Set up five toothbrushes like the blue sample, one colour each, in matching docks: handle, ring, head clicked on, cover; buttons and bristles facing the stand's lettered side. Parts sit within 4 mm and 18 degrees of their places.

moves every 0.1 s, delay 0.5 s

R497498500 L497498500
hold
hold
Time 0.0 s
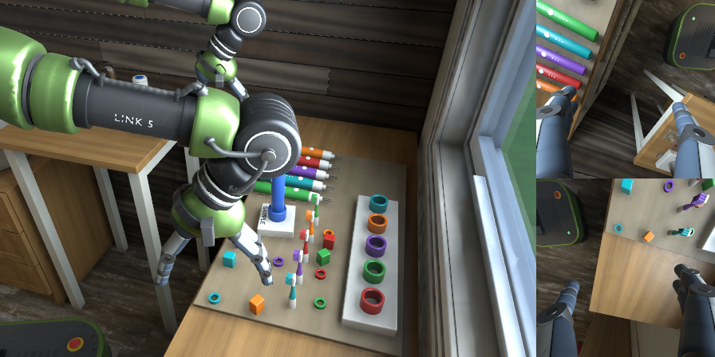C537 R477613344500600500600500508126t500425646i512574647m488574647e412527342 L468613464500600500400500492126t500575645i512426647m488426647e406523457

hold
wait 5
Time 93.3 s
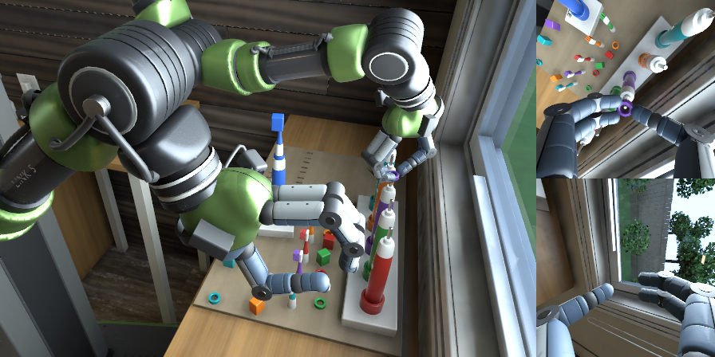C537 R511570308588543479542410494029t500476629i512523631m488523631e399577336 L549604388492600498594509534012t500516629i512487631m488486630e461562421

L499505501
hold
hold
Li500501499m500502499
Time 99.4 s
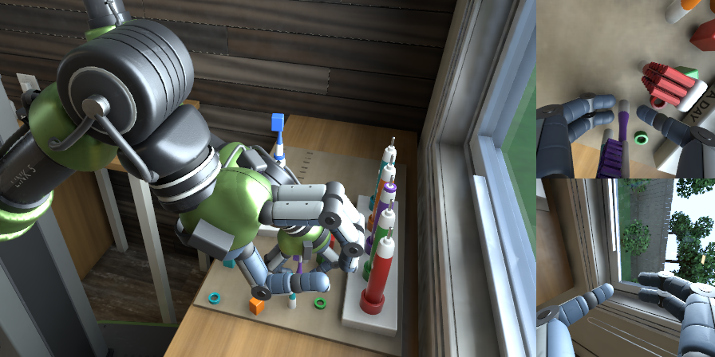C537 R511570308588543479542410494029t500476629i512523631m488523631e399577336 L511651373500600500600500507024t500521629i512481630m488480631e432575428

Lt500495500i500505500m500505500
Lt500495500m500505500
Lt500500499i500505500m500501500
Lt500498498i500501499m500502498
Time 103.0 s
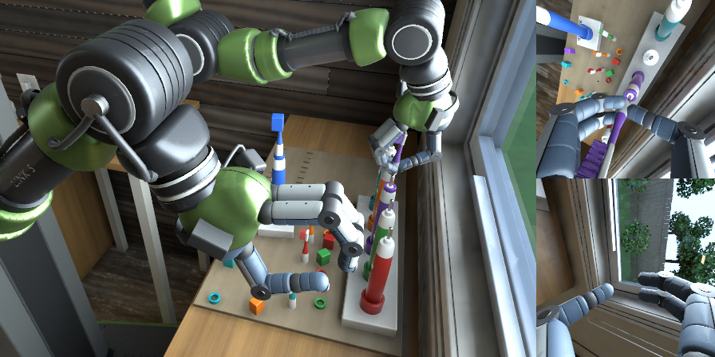C537 R511570308588542479542410494029t500476629i512523631m488523631e399577336 L549599388478597498597523508001t500509629i512491630m488490631e467558421

L499504501
L499507501
L500509501499501499500
L499510501
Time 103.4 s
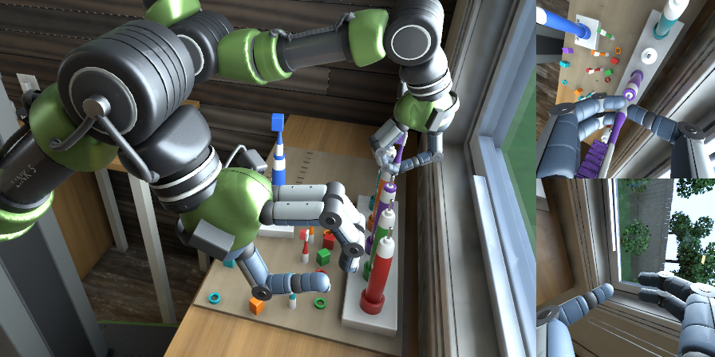C537 R511570308588543479542410494029t500476629i512523631m488523631e399577336 L549599388480598496598521505001t500509629i512491630m488490631e465559422

L499510500
L499510500
L498512501t500494497m500509494
L498514501t500493496i500504498m500510494
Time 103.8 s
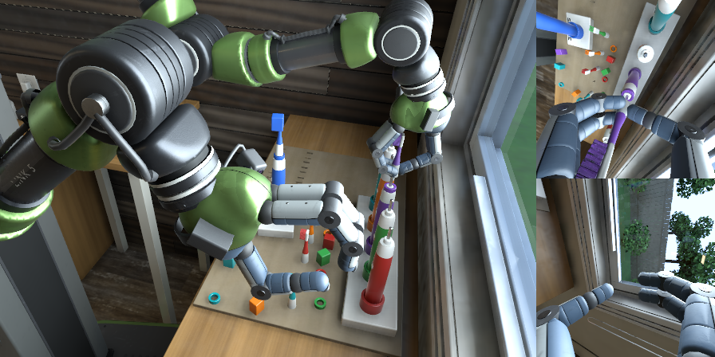C537 R511570308588542479542410494029t500476629i512523631m488523631e399577336 L549601388482598494598518501001t500509629i512491630m488490631e464561424

L499514501t500492496i500505498m500511493
L499515501
L498518501
L497520502t500491495i500506498m500509497
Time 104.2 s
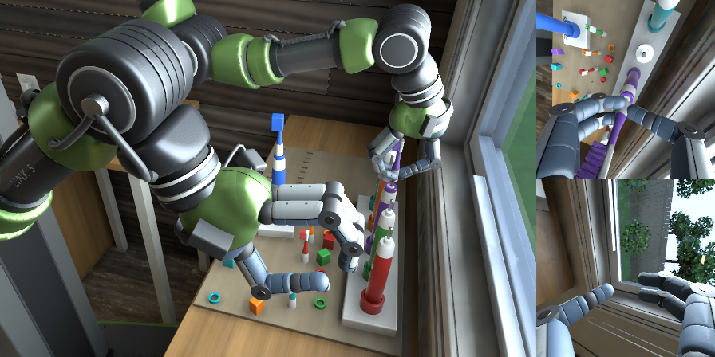C537 R511570308588542479542410494029t500476629i512523631m488523631e399577336 L549604388483598494598517500001t500509628i512492629m488490630e463561424

L498517501
L497513502
L497508502
L497502501
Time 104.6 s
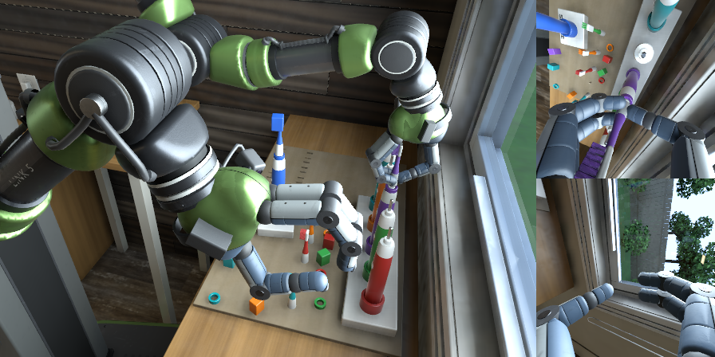C537 R511570308588542479542409494029t500476629i512523631m488523631e399577336 L550606388483598494599517500001t500508628i512492628m488489630e463561424

L497497501
L497493501
L497493501
Lt500494496i500504498
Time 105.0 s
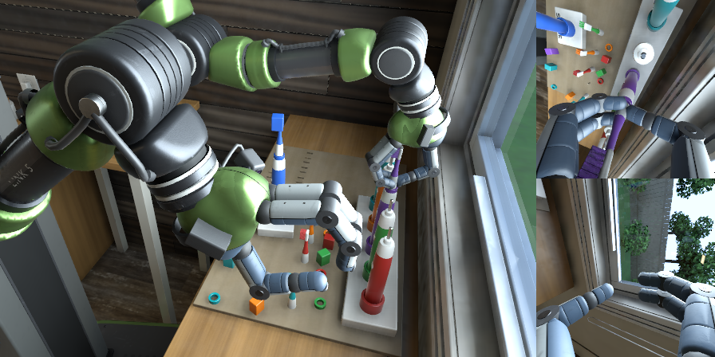C537 R511570308588542479542409494029t500476629i512523631m488523631e399577336 L550607388484598493599517500000t500507627i512492628m488488630e463561424

L498495500t500495497i500503498m500508495
hold
hold
hold
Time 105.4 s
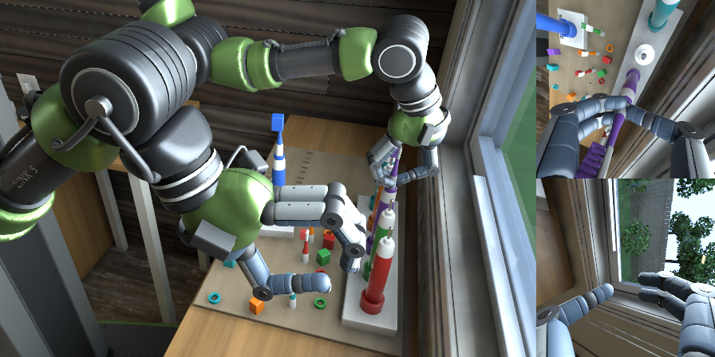C537 R512570308588543479542410494029t500476629i512523631m488523631e399577336 L550606388483598494598518500000t500507627i512493629m488489631e463562424

hold
hold
hold
hold
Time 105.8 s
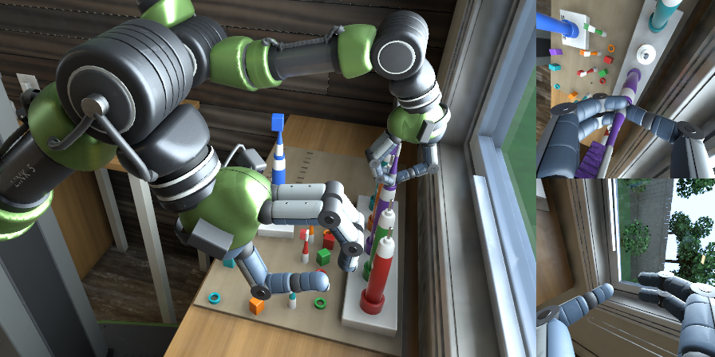C537 R511570308588542479542410494029t500476629i512523631m488523631e399577336 L549605388483598494598517500000t500508627i512493629m488489631e463562424

hold
L499499501
hold
hold
L499502501
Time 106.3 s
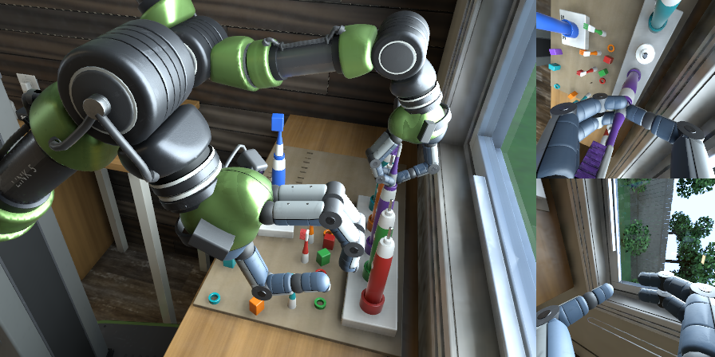C537 R511570308588543479542410494029t500476629i512523631m488523631e399577336 L549605388483598494598517500000t500508627i512493629m488489631e463562424

L499504501
L499504501
hold
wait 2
Lt500497498i500502498m500506496
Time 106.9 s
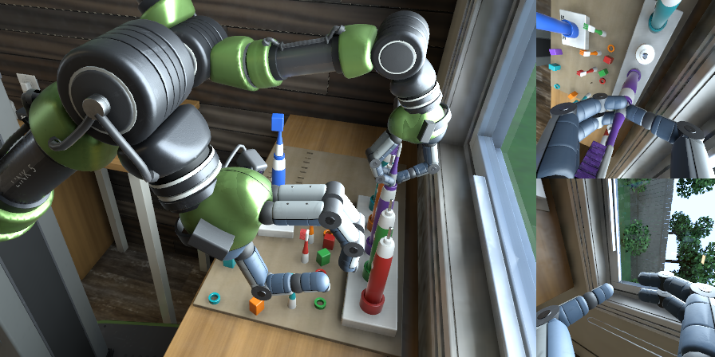C537 R511570308588543479542410494029t500476629i512523631m488523631e399577336 L549606388483598494598517500000t500508627i512493629m488489631e463562424

Lt500499500i500501500m500502499
Lt500501500i500499500m500499500
Lt500502500i500498500m500498500
Lt500503500i500496500m500496500
Lt500504500i500495500m500495500
Lt500513501i500485501m500488499
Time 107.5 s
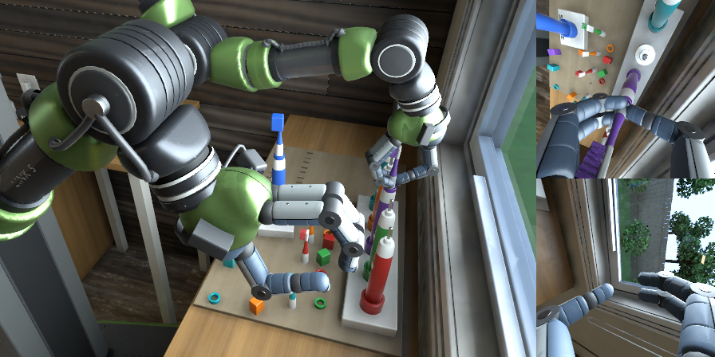C537 R511570308588543479542410494029t500476629i512523631m488523631e399577336 L550607388483598494598517500001t500508628i512493629m488489631e463562424

Lt500514501i500481501m500486499
Li500484501
Li500494501m500496500
L499498500i500500501m500501500
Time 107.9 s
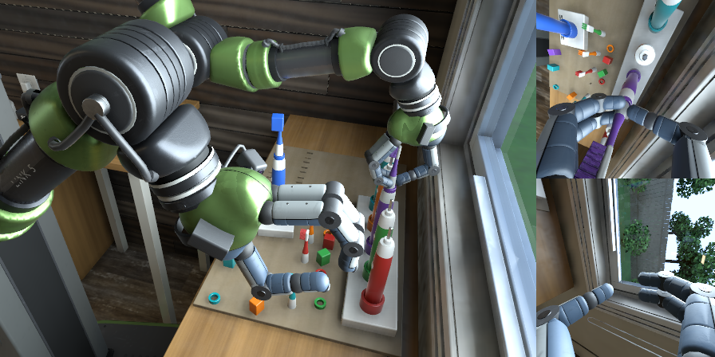C537 R511570308588543479542410494029t500476629i512523631m488523631e399577336 L549607388483598494598517500006t500511628i512490629m488485632e463562424

L499489500i500503500m500503500
L499478500i500502500
L499468501
L499464501
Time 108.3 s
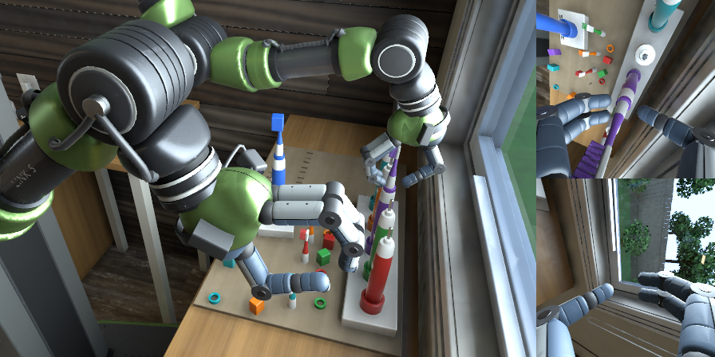C537 R511570308588543479542410494029t500476629i512523631m488523631e399577336 L549607388483598494598518500035t500524629i512473630m488473631e463562424

L498462501t500501501
L498463501
L498468500500499500500
L497475499501497499500
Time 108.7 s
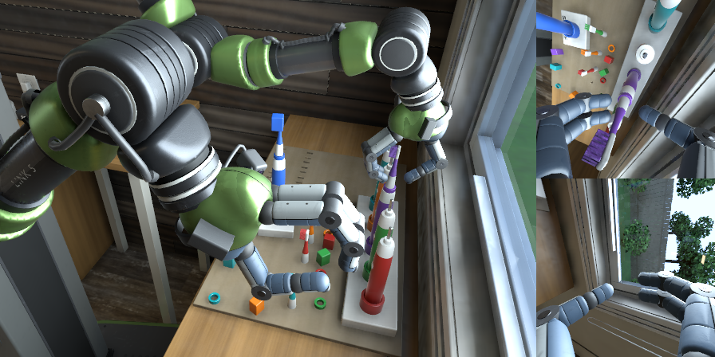C537 R511570308588543479542410494029t500476629i512523631m488523631e399577336 L550601388483598494598517500033t500525629i512475631m488475631e463561424

L488479495502494497500
L478482489502491496500
L464491481503490495500
L454504475503489495500
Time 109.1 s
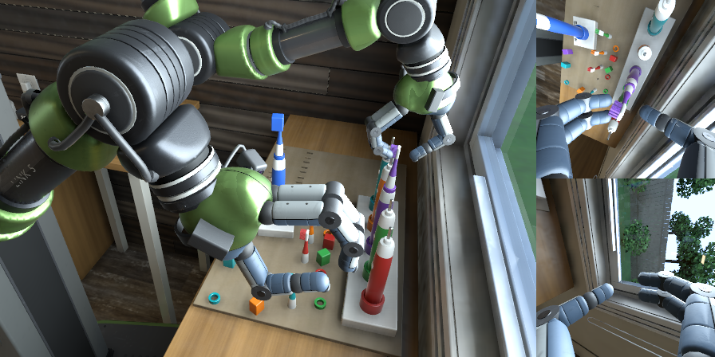C537 R511570308588542479542410494029t500476629i512523631m488523631e399577336 L549590388483598494599517501033t500526630i512475631m488475631e466559423

L450523473503490495500
L453538475502491496500
L460552481502492497500
L468560487502493497500
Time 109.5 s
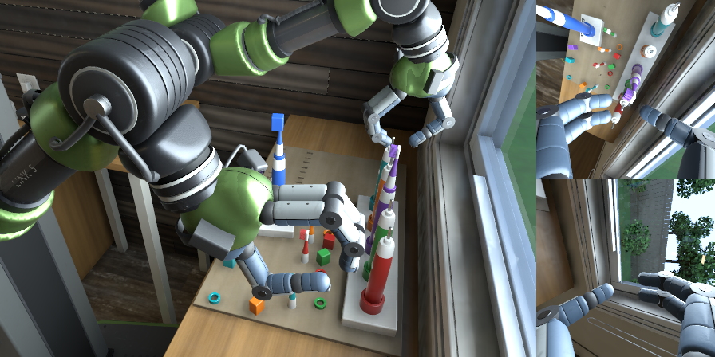C537 R511570308588543479542410494029t500476629i512523631m488523631e399577336 L544584385487599494599513509034t500526630i512475631m488475631e462561421

L475566493502494497500
L481569498501494497500
L486570502501494497500
L489571504501494497500
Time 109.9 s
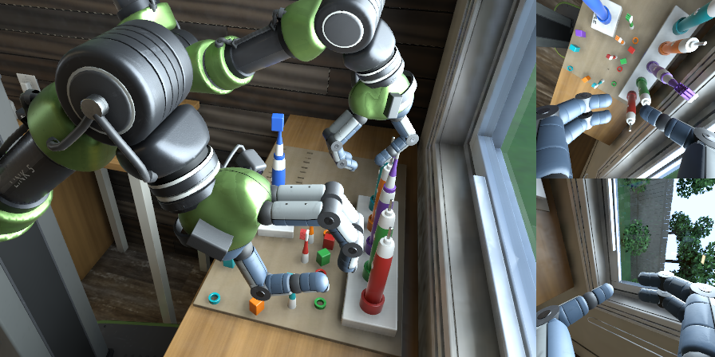C537 R511570308588542479542410494029t500476629i512523631m488523631e399577336 L529594376493600496598508520034t500526630i512475631m488475631e449568420

L493569506501494497500
L495567507501495497500
L498556506501496497500
L499543504501497498500
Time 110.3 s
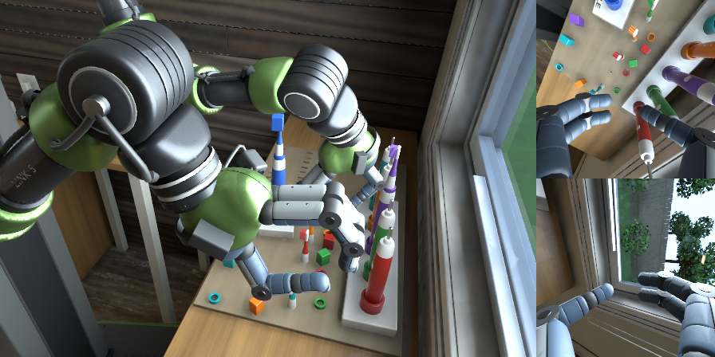C537 R511570308588543479542410494029t500476629i512523631m488523631e399577336 L522619375496600498596504528033t500526630i512475631m488475631e441572424

L499526502
hold
hold
hold
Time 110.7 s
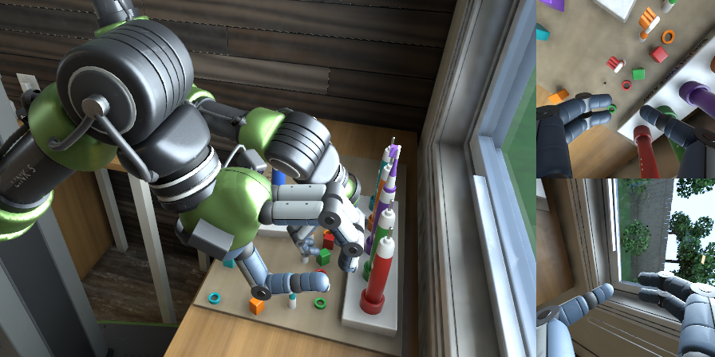C537 R511570308588543479542410494029t500476629i512523631m488523631e399577336 L521638376499600499595501533033t500526630i512475631m488475631e438572425

hold
L499505501t500499500
L499511501500500499500t500496498i500503499m500503499
L499517501t500496500i500503500m500503500
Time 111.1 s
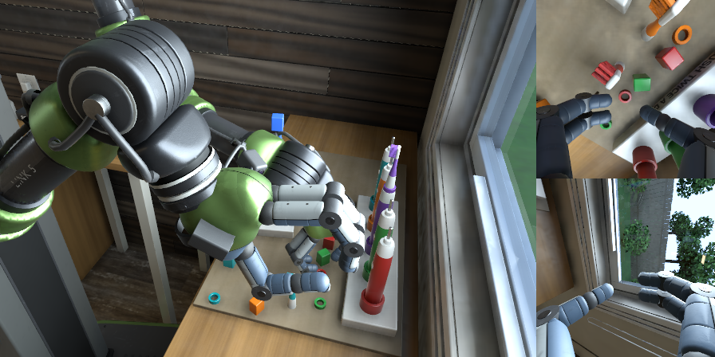C537 R511570308588543479542410494029t500476629i512523631m488523631e399577336 L521644377500600500594500534033t500526630i512475631m488475631e439572424

L500519501t500497498i500502499m500502499
L499518501t500493497i500505498m500505498
L499515501t500499500i500501500m500501500
L499509501t500496498i500503499m500503499
Lt500501501i500500501m500500501
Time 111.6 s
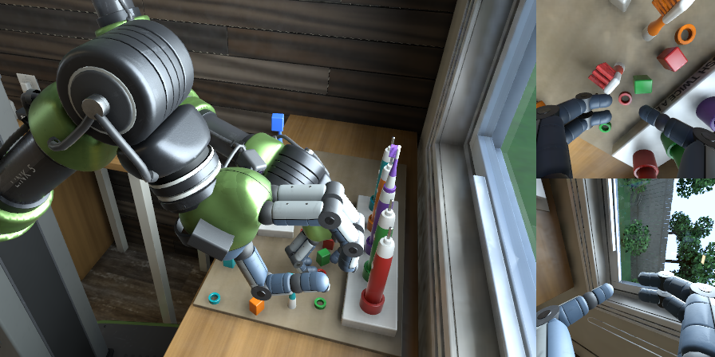C537 R511570308588543479542410494029t500476629i512523631m488523631e399577336 L521647377500600500594500534029t500523629i512477630m488477630e439572424

Lt500496498i500503499m500503499
Lt500502502i500500501m500500501
hold
hold
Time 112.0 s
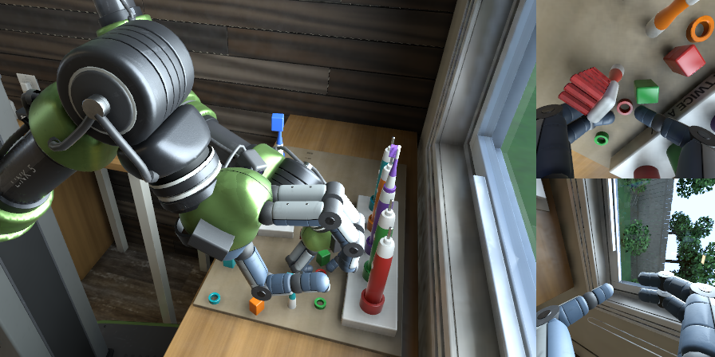C537 R511570308588543479542410494029t500476629i512523631m488523631e399577336 L521652377500600500594500534023t500520628i512480630m488480630e440571423

Lt500497502i500504501m500504501
Lt500496501
Li500505500m500505500
Lt500495500i500505500m500505500
Lt500495500i500505500m500505500
Lt500499500i500505500m500502500
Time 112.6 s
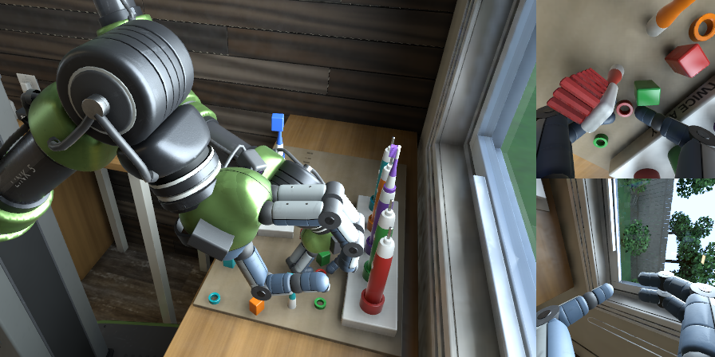C537 R511570308588542479542410494029t500476629i512523631m488523631e399577336 L521653377501600500594499534021t500519629i512481630m488481630e440571423

Lt500498499i500501499m500501499
Lt500496497i500502498m500503498
L498496501
L499486500i500503498
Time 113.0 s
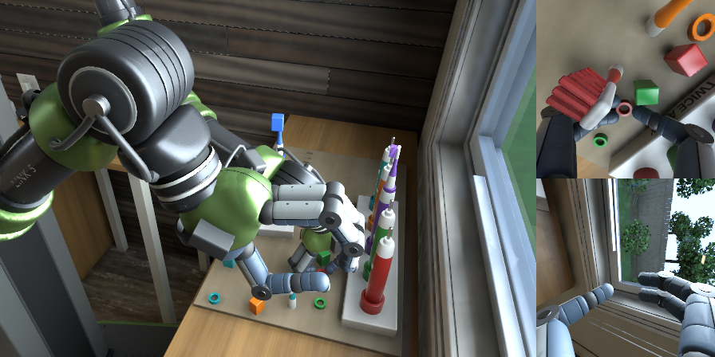C537 R511570308588543479542410494029t500476629i512523631m488523631e399577336 L522652377501600500594499534013t500516630i512486631m488486631e440571423

L499471501t500497499i500502499
L499455501t500498500
L498441501
L499432500
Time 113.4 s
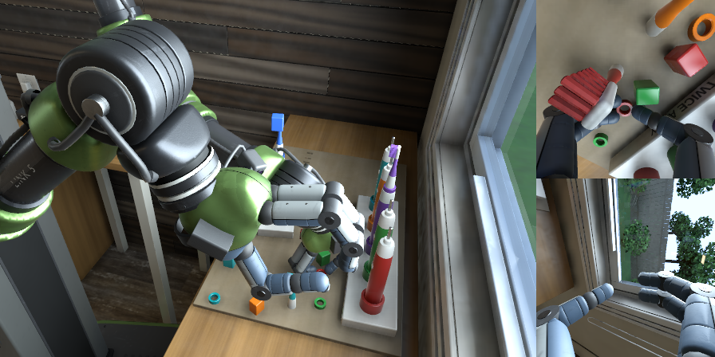C537 R511570308588543479542410494029t500476629i512523631m488523631e399577336 L521652377501600500594499534012t500515629i512486631m488486631e440571423

L500427497
L502426494t500497499i500503499m500504498
L507427490
L512428485
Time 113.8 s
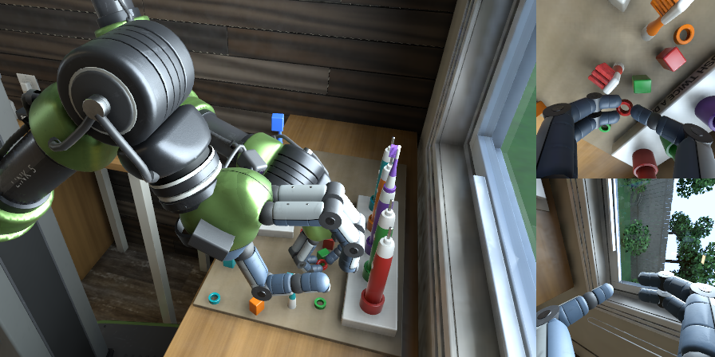C537 R511570308588542479542410494029t500476629i512523631m488523631e399577336 L521638377501600500594499534012t500515629i512486631m488486631e438573425

L518433478i500503498
L525440471
L531456465
L536476462
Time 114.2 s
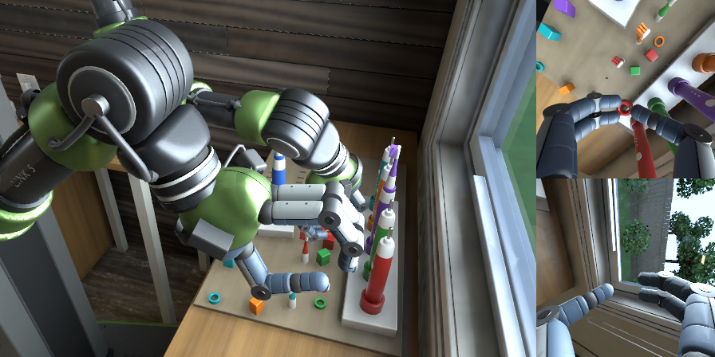C537 R511570308588542479542410494029t500476629i512523631m488523631e399577336 L522617375501600500594499534011t500515629i512487631m488486631e439572424

L534496465
L527511473
L517516483
hold
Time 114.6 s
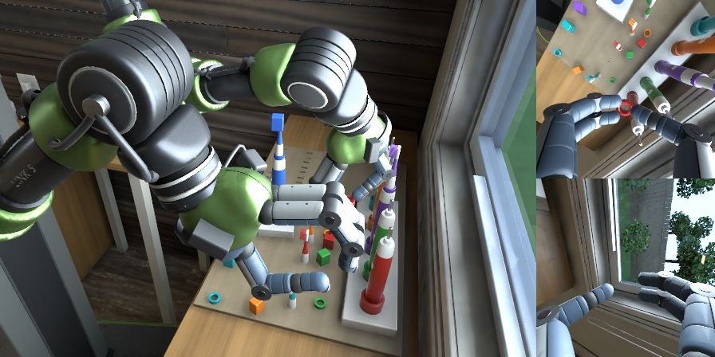C537 R511570308588542479542410494029t500476629i512523631m488523631e399577336 L530598367501600500594499534011t500515629i512487631m488486631e449566415

L502505498
hold
hold
hold
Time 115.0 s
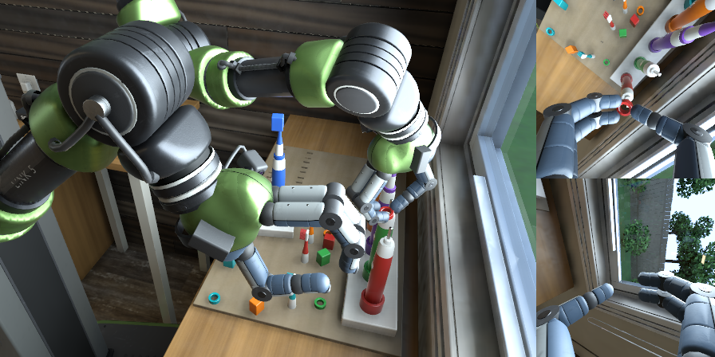C537 R511570308588543479542410494029t500476629i512523631m488523631e399577336 L539599357500600501594500534011t500515629i512487631m488486631e458558406

L499500501499500502500
L499501501499500504500
L500501502498500506500
L500501502497500507500
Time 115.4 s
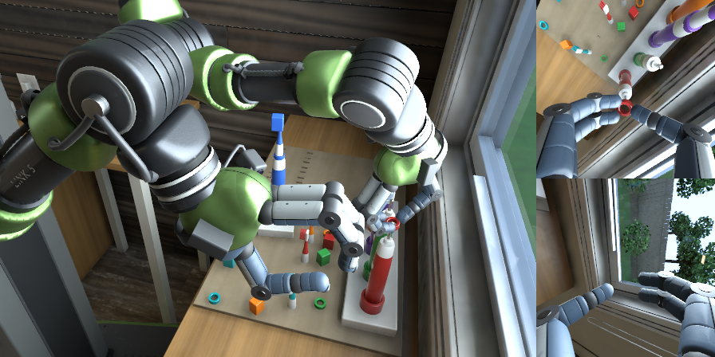C537 R511570308588542479542410494029t500476629i512523631m488523631e399577336 L540600356501600500594499534011t500515629i512487631m488486631e458557406

L500505502
L499510502
L499514501
L498515501
L499512501
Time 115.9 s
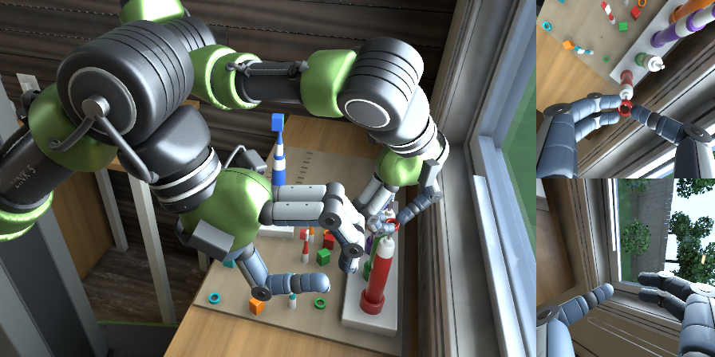C537 R511570308588543479542410494029t500476629i512523631m488523631e399577336 L540601356496600499594504534011t500515629i512487631m488486631e460556406

L499511501
L499509501
L499507501
hold
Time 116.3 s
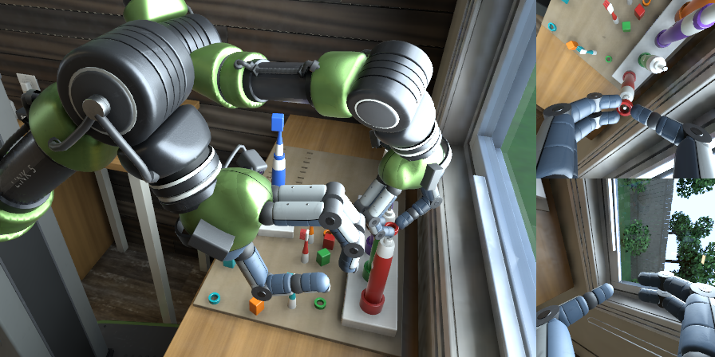C537 R511570308588543479542410494029t500476629i512523631m488523631e399577336 L540604356493600497594508534011t500515629i512487631m488486631e461556406

L499502501
Lt500499500i500502499
hold
hold
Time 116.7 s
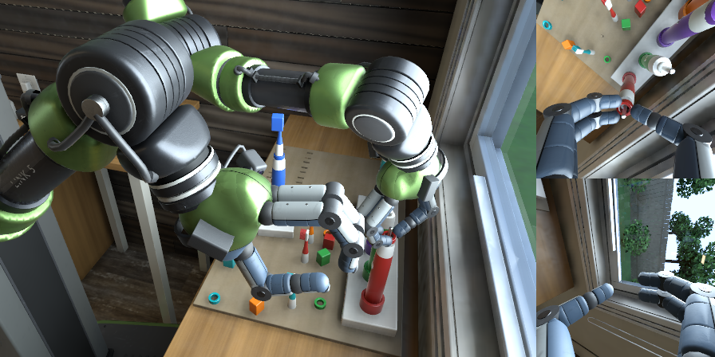C537 R511570308588543479542410494029t500476629i512523631m488523631e399577336 L540608356493600497594508534011t500515629i512487631m488486631e461556406

Lt500498499m500503498
Lt500499499i500501499m500502499
Lt500499500i500501500m500500501
Lt500501500i500498500m500498500
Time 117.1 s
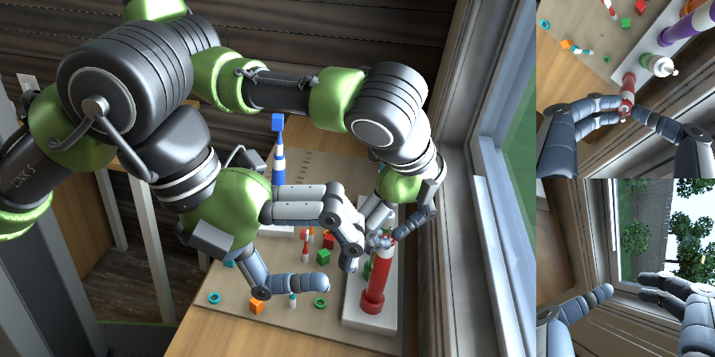C537 R511570308588542479542410494029t500476629i512523631m488523631e399577336 L540609356493600497594508534012t500515630i512487631m488486631e461556406

Lt500503500i500497500m500497500
Lt500505500i500495500m500496500
Lt500505500i500494500m500495500
Li500496500
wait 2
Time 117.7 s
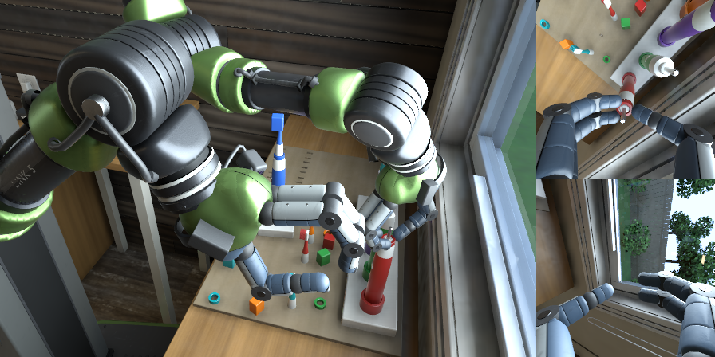C537 R511570308588543479542410494029t500476629i512523631m488523631e399577336 L540609356493600497594508534013t500516630i512486631m488485631e461556406

hold
L499493501
L499483501
L498474501
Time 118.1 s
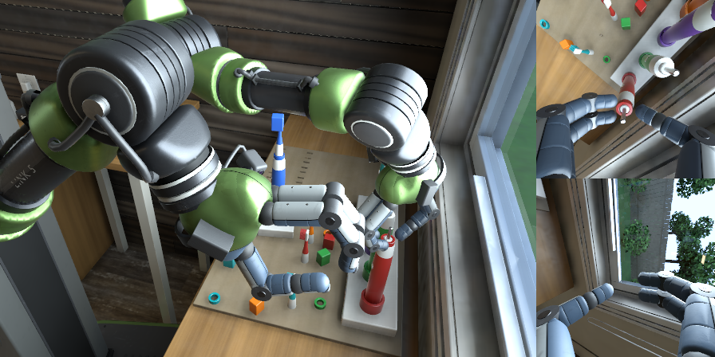C537 R511570308588543479542410494029t500476629i512523631m488523631e399577336 L540609356493600497594508534024t500522630i512480631m488480631e461556406

L497470501
L490468502
L478467502501500499500
L462471504
L446480505501500498500
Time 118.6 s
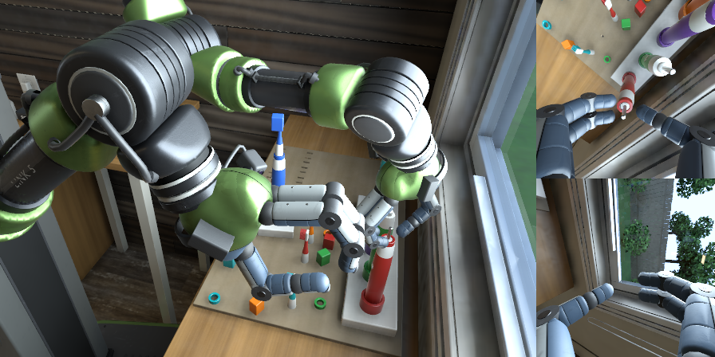C537 R511570308588543479542410494029t500476629i512523631m488523631e399577336 L540605356493600497594508534024t500522630i512480631m488480631e461556406

L436494507
L432508508501500498500
L433521509
L436531509
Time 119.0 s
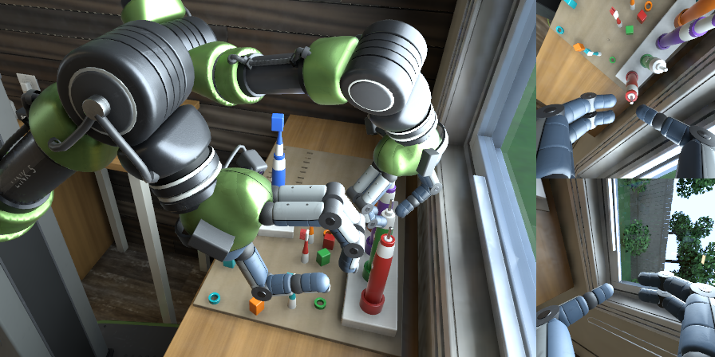C537 R511570308588543479542410494029t500476629i512523631m488523631e399577336 L535595356494600497594507534024t500522630i512480631m488480631e458558407

L440538508501500500500
L443543508
L446547507500500499500
L448551507500500499500
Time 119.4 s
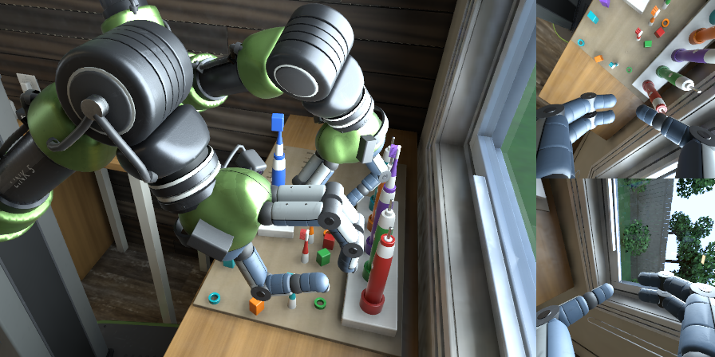C537 R511570308588542479542410494029t500476629i512523631m488523631e399577336 L514595358496600498594504534024t500522630i512480631m488480631e444567413

L451553507
L454556506500500499500
L458558506
L462559505501500499500
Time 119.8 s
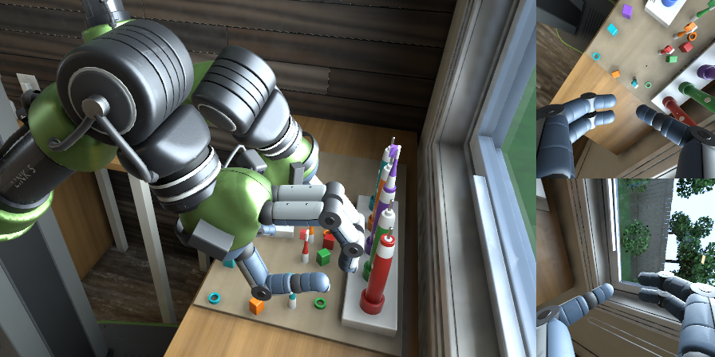C537 R511570308588543479542410494029t500476629i512523631m488523631e399577336 L496609360497600499594503534024t500522630i512480631m488480631e431573422

L470554504
L478546502500500498500
L486533502
L493518501500500499500
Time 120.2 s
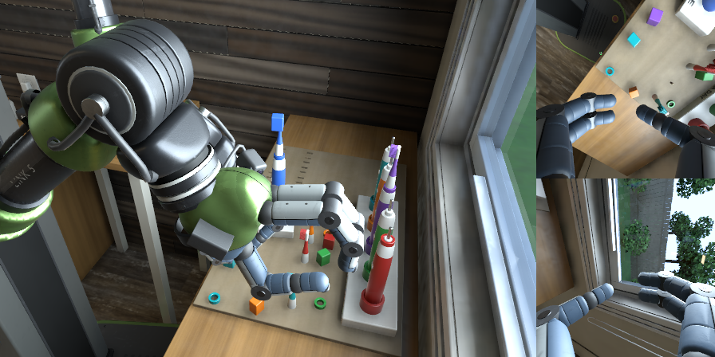C537 R511570308588542479542410494029t500476629i512523631m488523631e399577336 L481626362498600499594502534024t500522630i512480631m488480631e422576431

L497507501
hold
hold
hold
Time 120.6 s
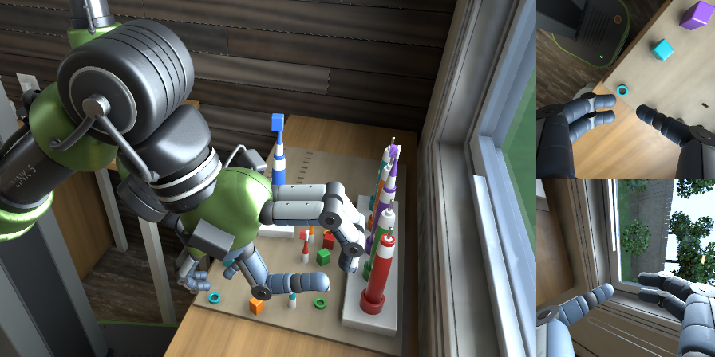C537 R511570308588543479542410494029t500476629i512523631m488523631e399577336 L473642363500600500594500534024t500522630i512480631m488480631e419577434

L499505501
L499511501
L499518501
L499520500
L499518500
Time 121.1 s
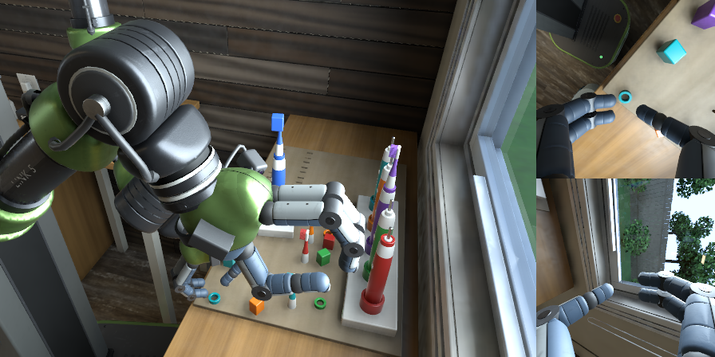C537 R511570308588543479542410494029t500476629i512523631m488523631e399577336 L472644363500600500594500534024t500522630i512480631m488480631e419577434

L499514500
L499509501
hold
hold
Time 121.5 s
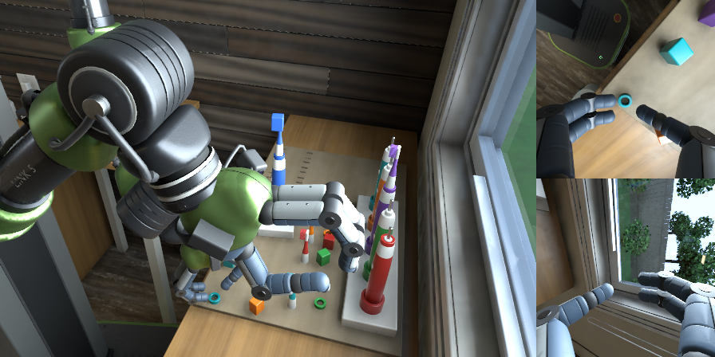C537 R511570308588543479542410494029t500476629i512523631m488523631e399577336 L472649363500600500594500534024t500522630i512480631m488480631e419577433

L499501501
hold
hold
Lt500495500i500505500m500506499
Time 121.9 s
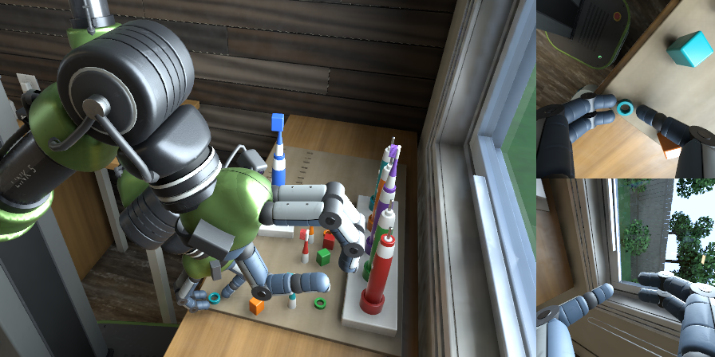C537 R511570308588542479542410494029t500476629i512523631m488523631e399577336 L473652363500600500594500534024t500521629i512480631m488480631e420577433

hold
Li500505500
Lt500495500i500505500m500505500
Lt500495500i500505500m500505500
Lt500500501i500502500
Lt500499499i500501499m500500499
Lt500497498i500502498m500502498
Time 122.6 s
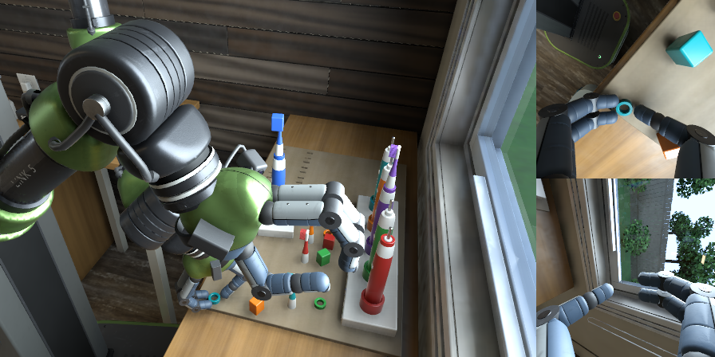C537 R511570308588543479542410494029t500476629i512523631m488523631e399577336 L473653363500600500594500534016t500518629i512485631m488485630e420577433

L499497501
L499488501t500496498
L502474504
L508461508500499500500i500503499
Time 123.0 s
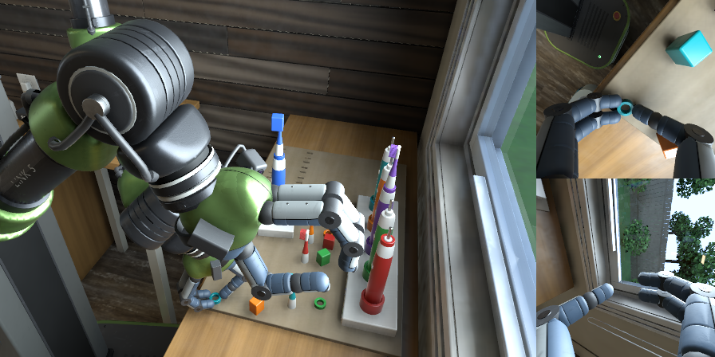C537 R511570308588542479542410494029t500476629i512523631m488523631e399577336 L473652363500600500594500534013t500517630i512487631m488487631e420577433

L516452514
L526449520500498500500
L534449526500497500500
L539451530
